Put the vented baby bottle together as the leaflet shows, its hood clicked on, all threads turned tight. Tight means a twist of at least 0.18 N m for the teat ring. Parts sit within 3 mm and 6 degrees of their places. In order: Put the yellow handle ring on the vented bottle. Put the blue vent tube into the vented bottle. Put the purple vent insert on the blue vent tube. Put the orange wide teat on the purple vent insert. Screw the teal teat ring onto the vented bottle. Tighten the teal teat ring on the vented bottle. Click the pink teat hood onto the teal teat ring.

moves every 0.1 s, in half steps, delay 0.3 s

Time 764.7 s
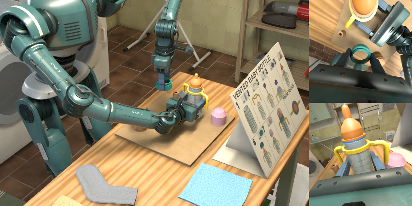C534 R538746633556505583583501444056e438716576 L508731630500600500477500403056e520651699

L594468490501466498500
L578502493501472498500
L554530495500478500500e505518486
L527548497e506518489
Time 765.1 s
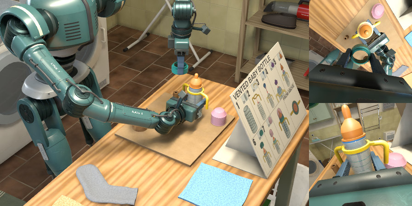C534 R538746633556505583583501444056e438716576 L523715628500600500503500400056e519647702

L508550499
L500548500
L499540502
L499526502
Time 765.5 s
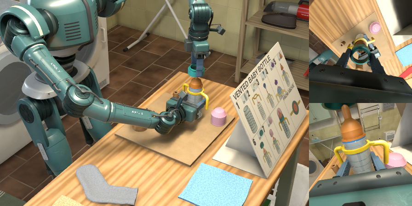C534 R538746633556505583583501444056e438716576 L535719627499600500519500402056e520650699

hold
hold
hold
L500508500500498500500
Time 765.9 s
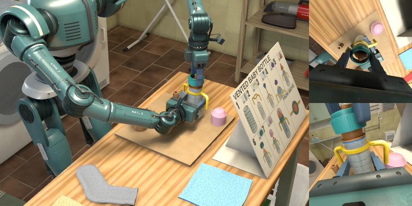C534 R538746633556505583583501444056e438716576 L535727627500600500519500402056e521654699

L500516500
L499520502
L500520500
L500520500
L500518500
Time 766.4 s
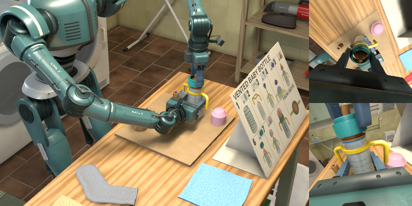C534 R538746633556505583583501444056e438716576 L535729627500600500519500402056e521655699

L500510500
hold
hold
L500508500501542498500e501504498
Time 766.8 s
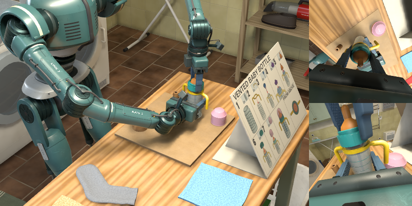C534 R538746632556505583583501444056e438716576 L535733627500600499519499402056e522657698

L500508500501586498500e503510500
L500506500500606500500e505514504
L502506501500608500500
L502506501500608500500
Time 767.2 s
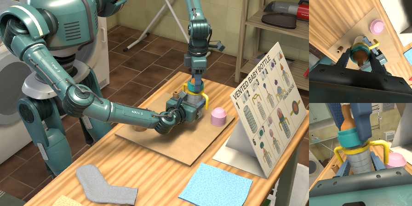C534 R538746632556505583583501444056e438716576 L535733627500600500501500400056e522657698

L500506500500606500500e505516504
L500506500498606499500
L500506500498608499500
L502506501500608500500e504512505
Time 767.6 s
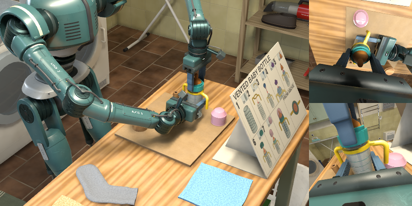C534 R538746633556505583583501444056e438716576 L535733627500600500431500427056e523660699

L502506501500608500500
L500504500498608499500
L502504501498608499500e504512505
L502504501498608499500
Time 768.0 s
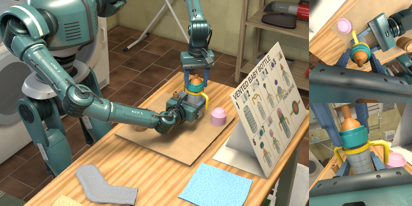C534 R538746633556506583583501444056e438716576 L535733627500600500400500494056e524663700

L502504501498608499500
L502504501498608499500e503510502
L502504501498608499500
L503504500498606499500
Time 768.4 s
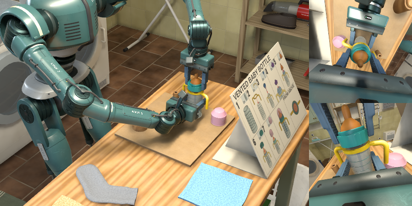C534 R538746633556505583583501444056e438716576 L535733627500600500424500565056e525665701

L503504500498606499500e502508504
L503504500498606499500
L503502500498608499500
L503502500498608499500e502508504
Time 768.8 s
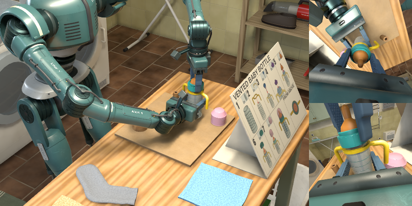C534 R538746633556506583583501444056e438716576 L535733627500600500490500599056e525668701

L503502500497606500500
L503502500497606500500
L503502500497598500500e502506504
L500502500497564500500
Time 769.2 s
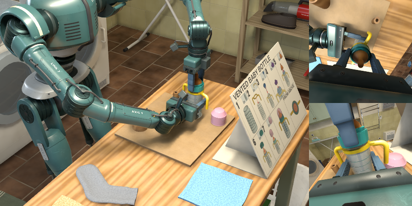C534 R538746632556506583583501444056e438716576 L535733627500600501562499578056e525669701

hold
hold
L501502498499500502500
hold
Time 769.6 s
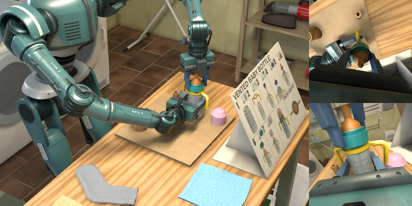C534 R538746633556506583583501444056e438716576 L535733628500600500594499533056e526670701

hold
L500502500497500500512
hold
hold
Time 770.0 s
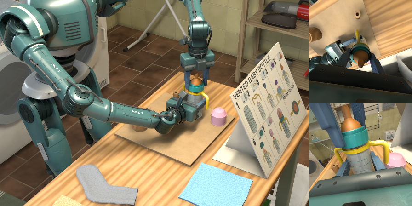C534 R538746632556506583583501444056e438716576 L535733628500600501594500533056e526670701

hold
hold
hold
L500500500500500500500
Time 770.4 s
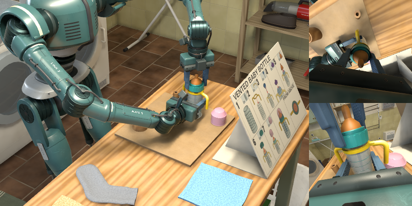C534 R538746633556506583583501444056e438716576 L535733628501600500595499533060e526670702

hold
hold
L500498500500456500500
L500498500500414500500
L500500500500394500500e498490499
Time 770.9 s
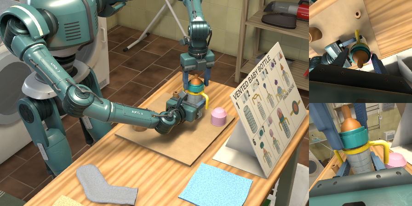C534 R538746633556505583583501444056e438716576 L535734627500600500595500533068e526670702

L500500500502394501500
L498500499500392500500
L500500500500392500500e498490496
L500500500500392500500
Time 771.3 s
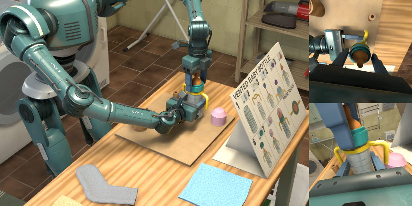C534 R538746633556505583583501444056e438716576 L535733628500600500561500579068e526670702

L501498498499392502500
L500500500500392500500e498490496
L500500500502392501500
L498500499500394500500e496486495
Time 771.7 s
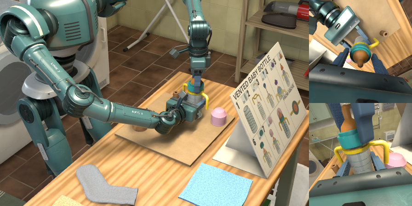C534 R538746633556505583583501444056e438716576 L535733627500600500488500599068e525668701

L500500500500392500500
L500500500500392500500
L500500500499392502500e497486498
L500500500500392500500
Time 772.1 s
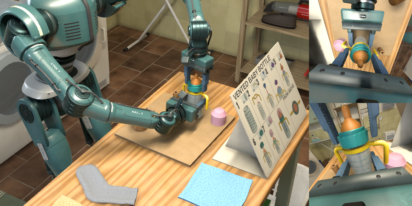C534 R538746633556505583583501444056e438716576 L535733627501600500422501563068e525666701

L500498500502392501500
L500500500502392501500e496490495
L502500501500392500500
L500500500500392500500e495484496
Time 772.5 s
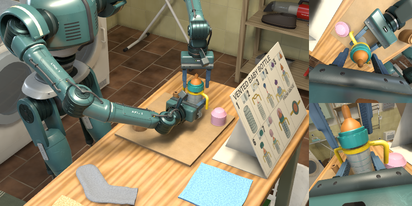C534 R538746633556505583583501444056e438716576 L535733627501600500400501491068e524663700

L500500500500394500500
L501500498500392500500e494484495
L500500500500392500500
L500500500500392500500e494484495
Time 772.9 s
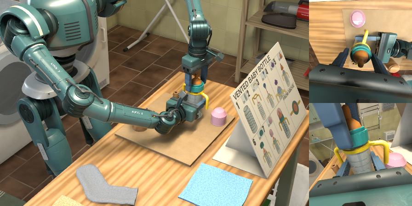C534 R538746633556505583583501444056e438716576 L535733627500600500435500424068e523661699

L499500502500392500500
L500500500500392500500e492482494
L500500500500394500500
L500498500500394500500e498496499
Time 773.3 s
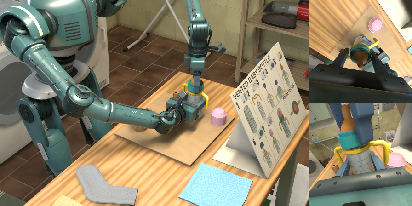C534 R538746633556505583583501444056e438716576 L535733627501600500508500400068e522658698

L499500502500392500500
L500500503500394500500
L500500500500400500500
L500500500499436502500
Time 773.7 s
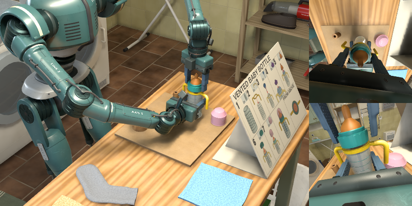C534 R538746633556505583583501444056e438716576 L535733627500600500575500434068e521655697

L500500500500474500500
L500500500500496500500
hold
hold
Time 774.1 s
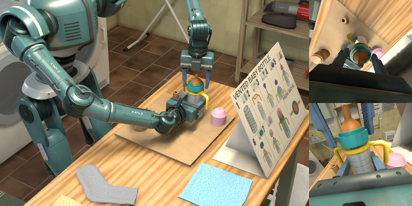C534 R538746633556505583583501444056e438716576 L535733628500600500599500485068e521654697

hold
L502500501500500500460
L502500501500500500460
L500500500500500500460
L500500500500500500490
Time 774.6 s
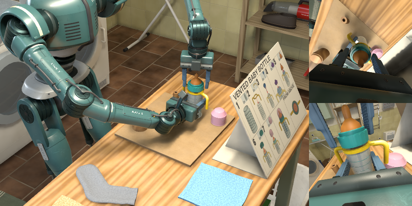C534 R538746633556505583583501444056e438716576 L535733627500600500599500485068e521654697

L500500500500500500490
L500500500500500500490
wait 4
L500500500500546500500e501502498
L500500500500592500500
L500500500500612500500
